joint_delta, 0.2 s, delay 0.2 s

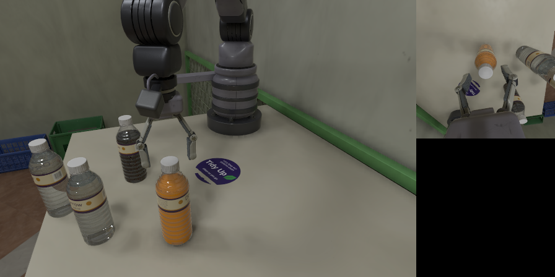R joints 34 53 76 0 51 -34, 451 -302 932, 0 0 -100, 0 -100 0, 62. Camera 796 -336 1142, -85 25 -47, 29 96 -2

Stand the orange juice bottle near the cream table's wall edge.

R500508503500488500500
